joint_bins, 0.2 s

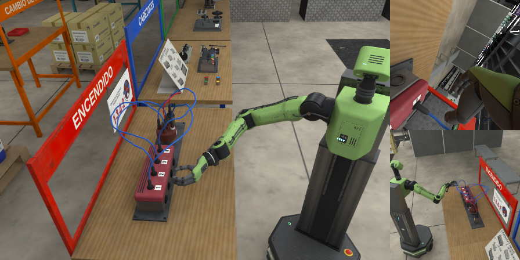R joints -1 61 101 -34 -26, 565 -553 216, 52 -84 -17, 83 54 -13, 50, tips 15 15 125, 21 79 125, 4 79 125, -13 79 122. Torso joints 692. Base. Camera 1274 83 1149, -65 -48 -59, -58 81 -3

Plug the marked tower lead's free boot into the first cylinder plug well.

done
